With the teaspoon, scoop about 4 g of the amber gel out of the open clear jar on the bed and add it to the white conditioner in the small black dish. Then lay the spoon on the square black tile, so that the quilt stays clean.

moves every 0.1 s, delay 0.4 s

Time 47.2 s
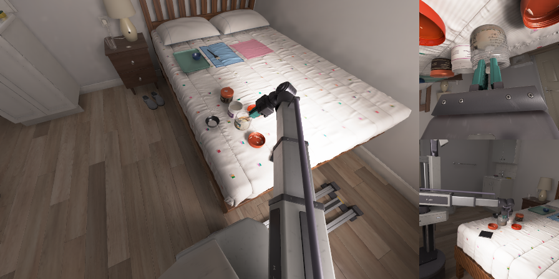C557 R556639378445583506489500401009e577599350

hold
hold
hold
hold
hold
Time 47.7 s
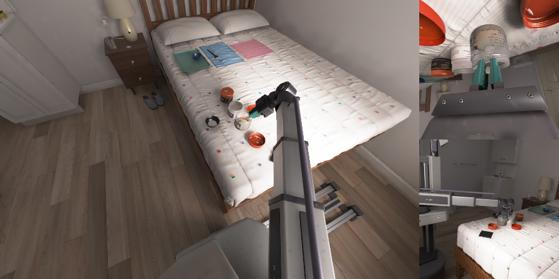C557 R556639378445583506489500401009e577599350

hold
hold
hold
hold
hold
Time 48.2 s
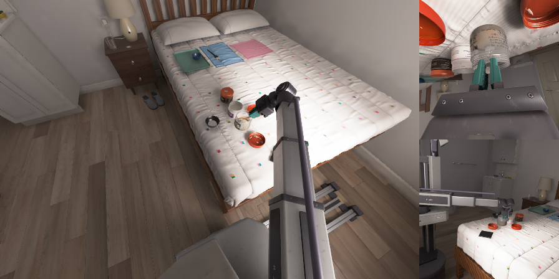C557 R556639378445583506489500401009e577599350

hold
hold
hold
hold
hold
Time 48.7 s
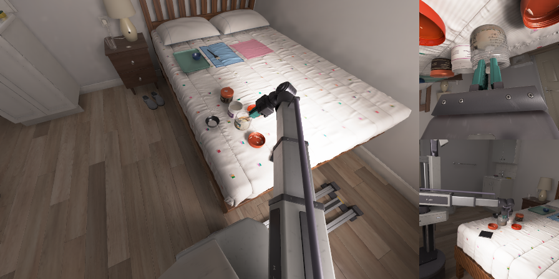C557 R556639378445583506489500401009e577599350

hold
hold
hold
hold
hold
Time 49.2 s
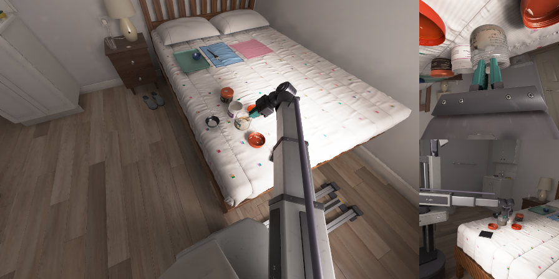C557 R556639378445583506489500401009e577599350

hold
R500499500
R500496500e500496500
R500493500e500493500
R500493500e500494500
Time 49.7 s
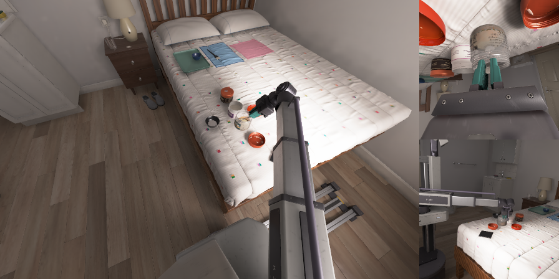C557 R556639378445583506489500401009e577599350

hold
hold
hold
hold
R500501498491509500500
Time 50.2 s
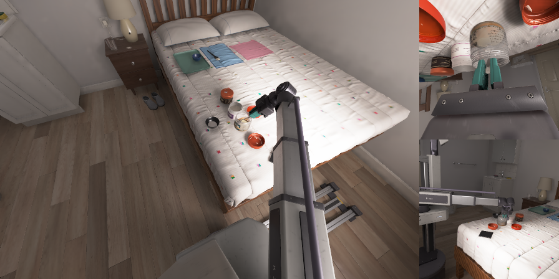C557 R556639378445583506489500401009e577599350

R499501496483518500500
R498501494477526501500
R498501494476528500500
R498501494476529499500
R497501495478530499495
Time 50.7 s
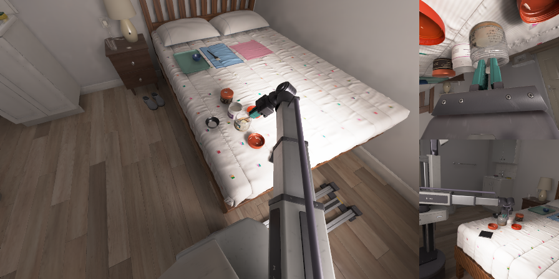C557 R556639377445583505483494402009e577599351

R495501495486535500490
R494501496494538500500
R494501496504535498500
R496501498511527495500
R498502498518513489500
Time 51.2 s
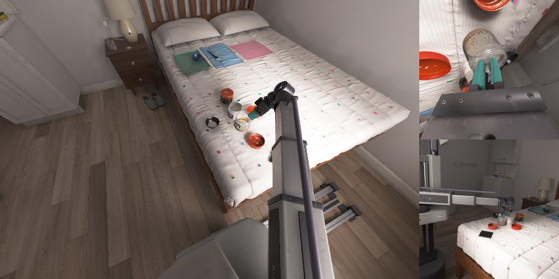C557 R555640375446584499441462429010e576599351

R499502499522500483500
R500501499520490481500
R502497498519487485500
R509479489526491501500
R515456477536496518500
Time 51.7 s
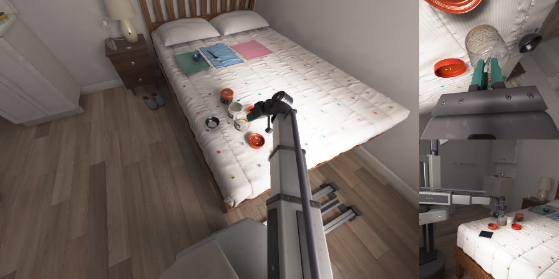C557 R553640373458585531414474456011e569599335

R519441471539500526500
R517439475536501525500
R511457485524501517500
R505478493
hold
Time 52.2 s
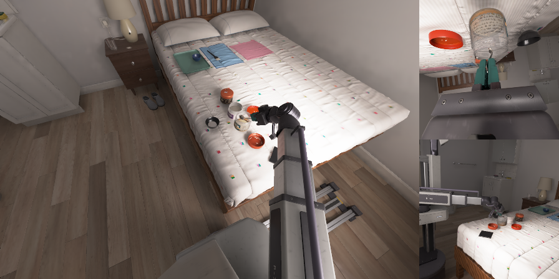C557 R556631368455566561419500441003e569599318

hold
hold
hold
hold
hold
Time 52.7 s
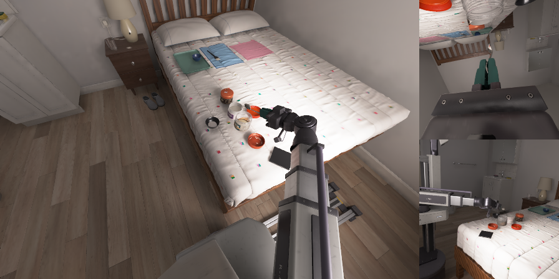C557 R560617363446538575419500442003e577599302

hold
hold
R500503500e500503500
R500508500e500509500
R500513500e500513500
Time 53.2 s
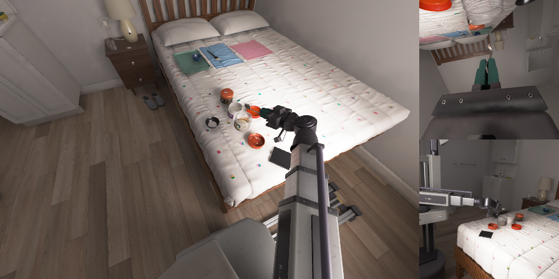C557 R560617363446538575419500442003e577599303

R500512500501500500500e500513500
hold
hold
hold
hold
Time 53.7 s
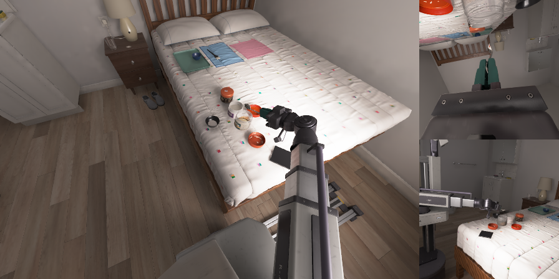C557 R560617363446538575419500442003e577598303

hold
R500501500503498495500
R500501500507497488500
R499501499513495479500
R498501499518493472500
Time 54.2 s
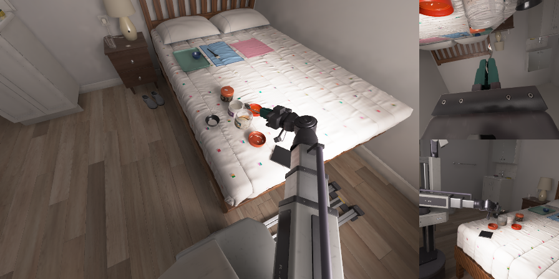C557 R560617363446537576419501442003e577599302

R497501498522491464500
R496501498524490458500
R495501498524489454500
R494501498523488451500
R493501498521487451500
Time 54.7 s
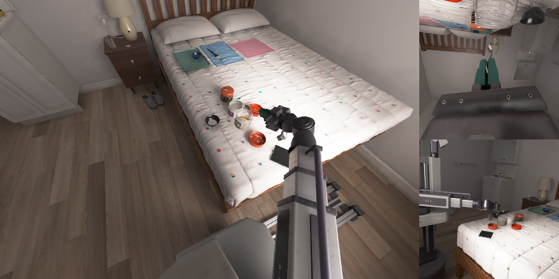C557 R560618362452538579428535439003e575599301

R492501497520486450500
R492501498518486450500
R491501498516486449500
R490502498514486449500
R489502498513485448500
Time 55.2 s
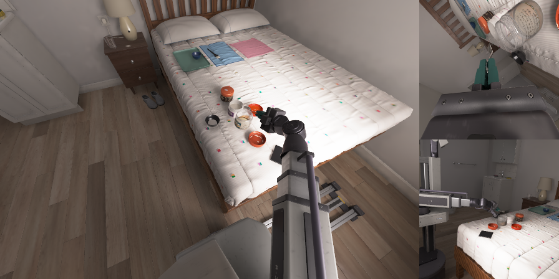C557 R557618362465539585483586453003e567599296

R489502498511484448500
R489502498510484449500
R490502498508484448500
R490502498507483448500
R490502498506483449500
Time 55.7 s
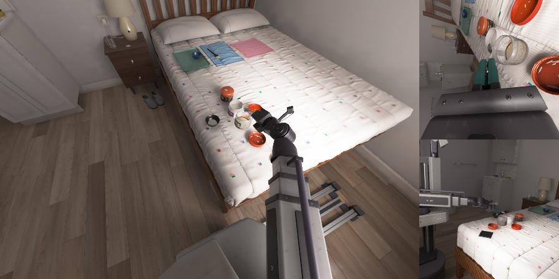C557 R553619361478541589564575481003e558599293

R491502498504482448500
R492502499503482449500
R493502499502482449500
R494502499500481448500
R495503498499481448500
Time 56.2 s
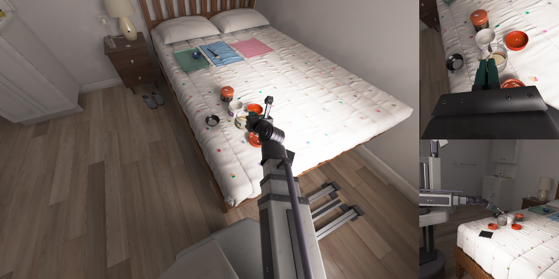C557 R548620360491543590599492514003e550599291

R496503499498480449500
R497505500496481453500
R501513506490487471500
R503522511485494490500
R504526515481499502500
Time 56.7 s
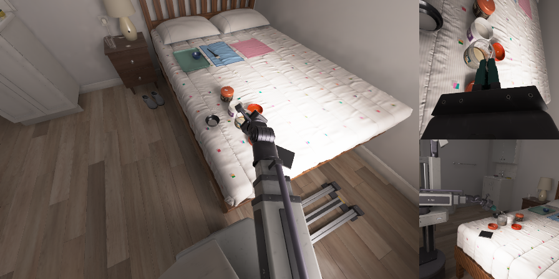C557 R545621359501546589551423539003e543599291

R504525515481500505500
R504522514483500505500
R504518512485500504500
R502514509488500503500
R501510507491500502500
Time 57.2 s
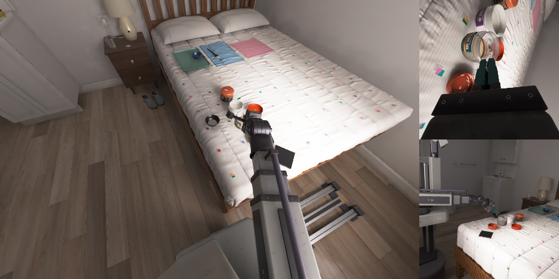C557 R545629363503561579518422560003e542599298

R501507504494500502500
R501505503495500502500
hold
R500501501499500500515
R500500500500500499500
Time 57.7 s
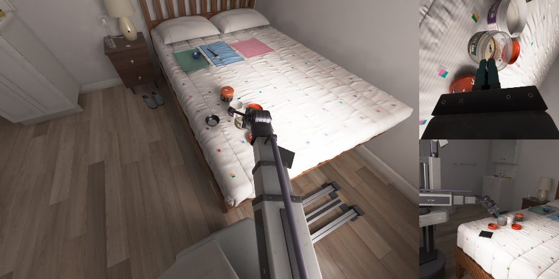C557 R547636368499576566522436574003e545599311

hold
hold
hold
hold
hold
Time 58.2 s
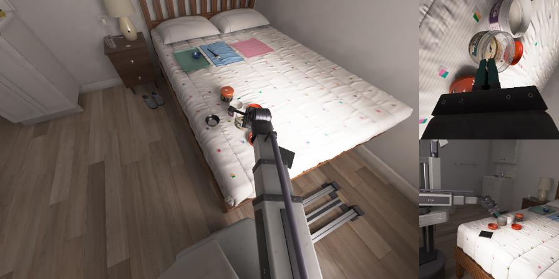C557 R547637368498578562523440576003e546599313

hold
hold
R496500499499503497500
R492501498499506493500
R490500498500508491500
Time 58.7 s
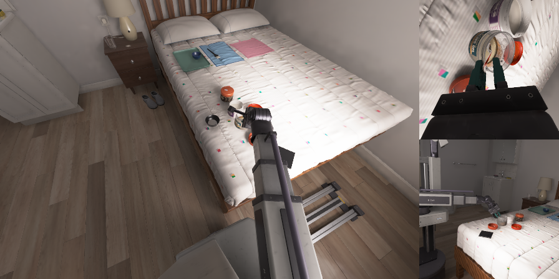C557 R547637368499578562522440576018e546599313

R492499499501507492500
R495498500
R497499500500502498500
hold
R500500500500500500491
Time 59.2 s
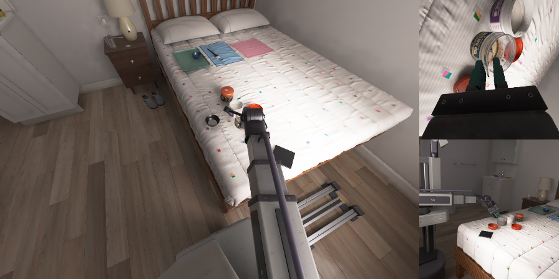C557 R544637368510578562523438575018e540599313

R500500500500500500500
hold
hold
hold
hold
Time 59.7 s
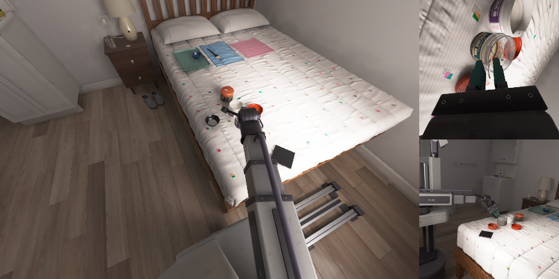C557 R543637368514578562523437574018e537599313

R500500500500500500492
hold
hold
hold
R498498503504513511500
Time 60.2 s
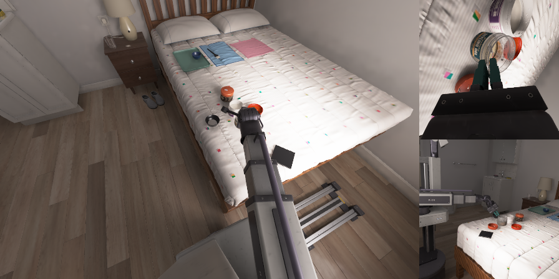C557 R543637368514578561523437574004e537599313

R495496506508527522500
R493496507510539531500
R494499506508542532500
R495500507506542522500
R496501508503541510500
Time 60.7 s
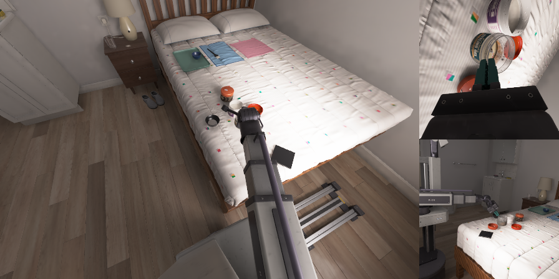C557 R543636368514577562535437570002e536599313

R497500509498537498500
R498500507493529491500
R498501504486513484500
R499502501480500481500
R500502499478490483500
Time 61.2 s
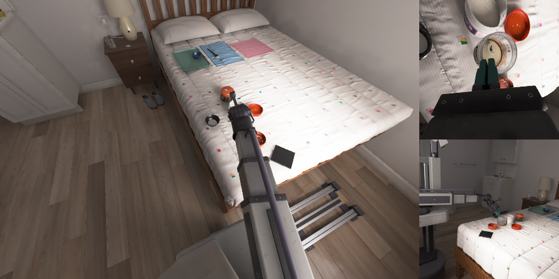C557 R540636371524576560584453525002e530599317

R498497497482488484500
R487476492496492474500
R475450488511497462500
R470434487520499457500
R474433489521499460500
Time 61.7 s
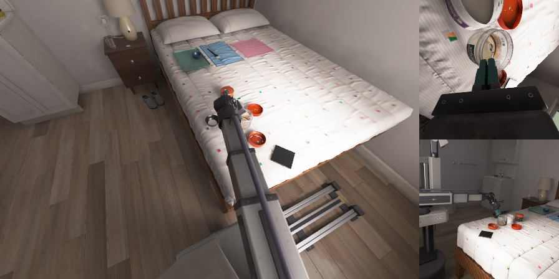C557 R540637373553577536574438525002e518599330

R484453494514499474500
hold
R499493500502501496500
hold
hold
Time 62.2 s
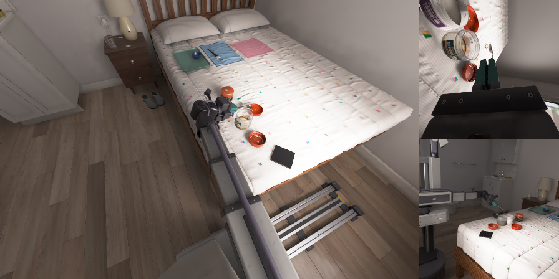C557 R529614368582531548528405514002e499599322

hold
hold
hold
hold
hold
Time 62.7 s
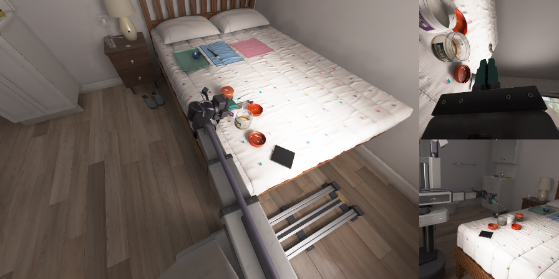C557 R529611368584524548522403510002e496599321

hold
hold
hold
R495501497500496501500
R489503494499492502500
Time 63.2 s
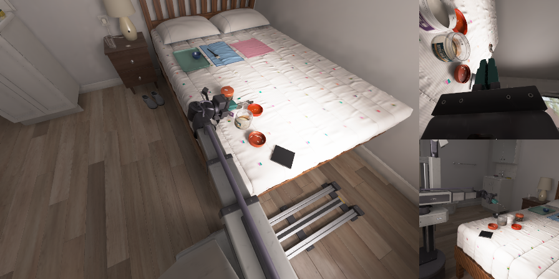C557 R529611368584524548522403511002e496599321

R481505490498487503500
R476507488497484503500
R472509485497480504500
R468510483496476505500
R467511483495474505500
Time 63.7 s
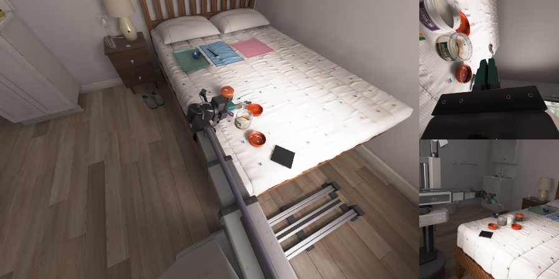C557 R526611366581526553523403513002e495599318

R467511485495473505500
R469512488494474505500
R470514490493474505500
R471515493491474504500
R474516495490475504500
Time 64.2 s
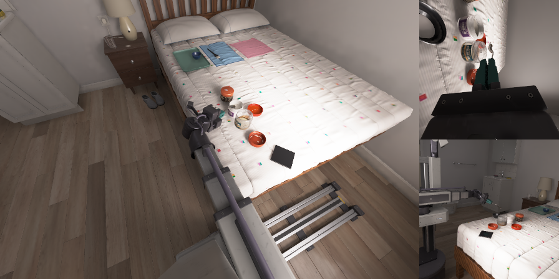C557 R513615360559533573522406525002e494599301

R483517499490484506500
R493518504489495509500
R498518507490507515500
R499517508491515523500
R499515508495526533500
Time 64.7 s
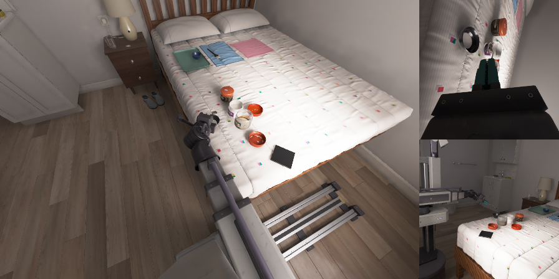C557 R498622356520548586514412546002e498599291

R498511509500534539500
R497507508505540543500
R497504506508542543500
R498500504510543543500
R499499504512542542500
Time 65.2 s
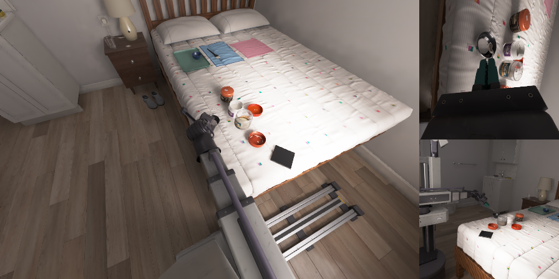C557 R497630359516564576553430548002e499599298

R500498503512538538500
R500498502511533532500
R500499500507521520500
R500499500
hold
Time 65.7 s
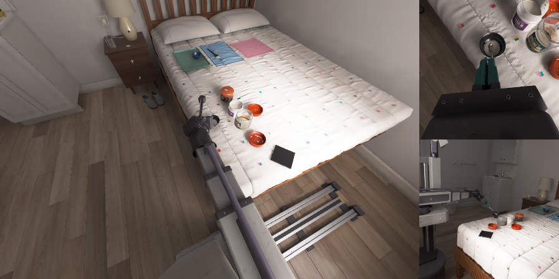C557 R496631362521565573598485485002e496599303

hold
hold
hold
hold
hold
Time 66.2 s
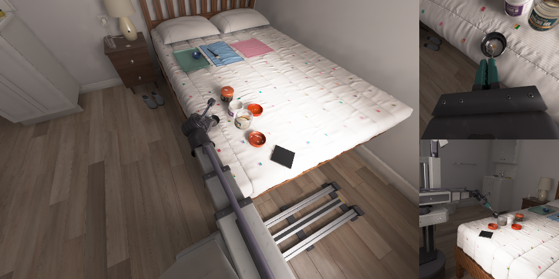C557 R496630362523564573592510461002e494599303

R499496498502497496500
R498491495504493491500
R498484492507488483500
R499479490508484476500
R508475490508482468500
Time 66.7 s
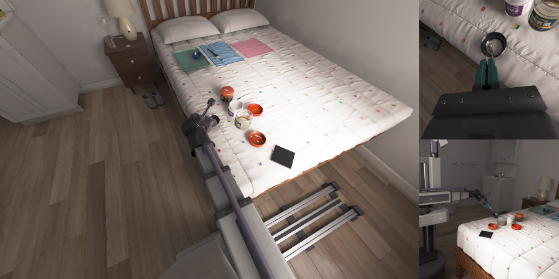C557 R496630362523564573592510462002e494599303

R517474492507481463500
R525479495502480459500
R527487497496480458500
R529494499491481457500
R530498500490483460500
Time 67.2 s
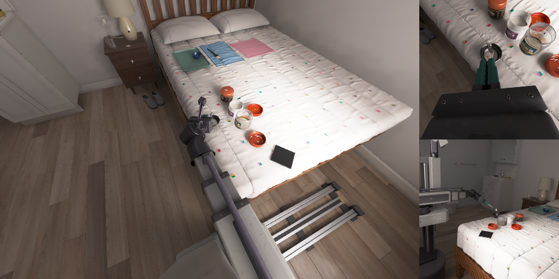C557 R497622358526547584596478483002e494599295

R542499502491490469500
R555500504494497481500
R565506508493503493500
R566515512490507502500
R548527518486512514500
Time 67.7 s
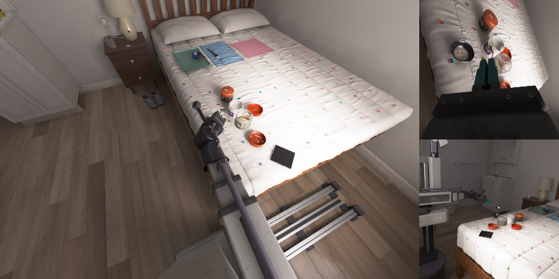C557 R510618357526538589563423515002e505599290

R526534523484515524500
R510534525484515526500
R506529523485513523500
R504523518486508515500
R504517514488506509500
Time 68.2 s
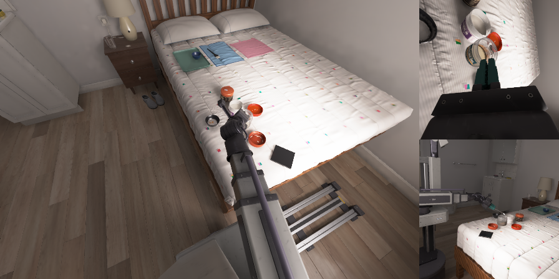C557 R536624362532551579564426522002e523599297

R501510511493516505500
R499505510497529501500
R498502509496533496500
R499501507492528492500
R500501504483514488500
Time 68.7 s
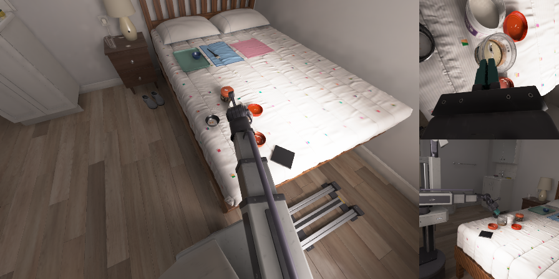C557 R539636371527575560585452522002e528599316

R500501501477501486500
R499501499475491488500
R497497498480488487500
R486476495492492475500
R474450492505496460500
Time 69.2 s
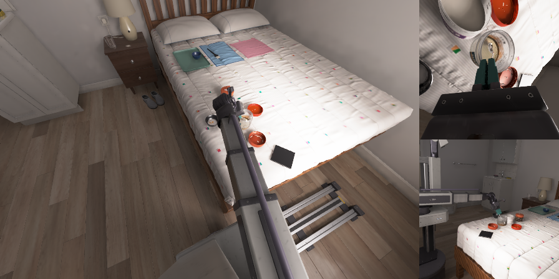C557 R539636375554577534583444497002e517599332

R467433492513499453500
R472433494514500457500
R482453497510500471500
hold
R498493500
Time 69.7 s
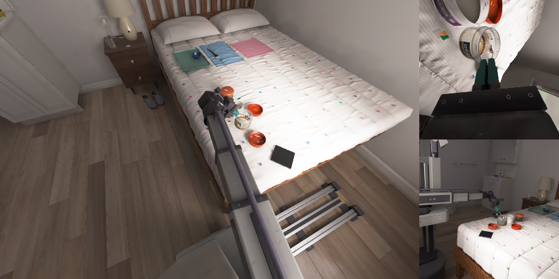C557 R533626373578556528553417516002e504599336

hold
hold
hold
hold
hold
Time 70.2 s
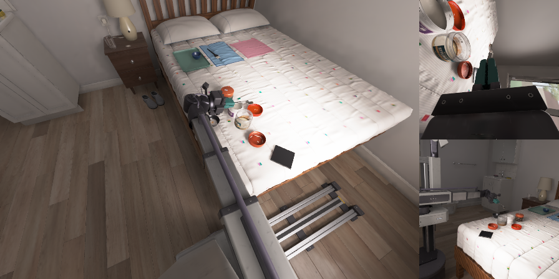C557 R527611371591525533524403507002e491599332

hold
hold
hold
hold
hold
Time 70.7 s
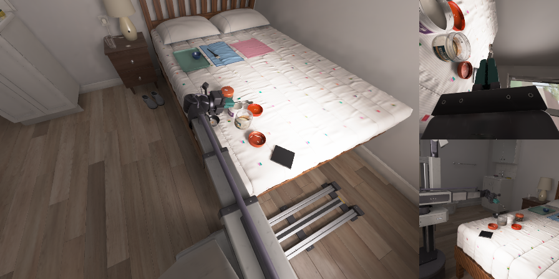C557 R527611371591525533524403506002e490599332

hold
R496501497500497500500
R491502493500493501500
R484504489499488502500
R480506486498483503500
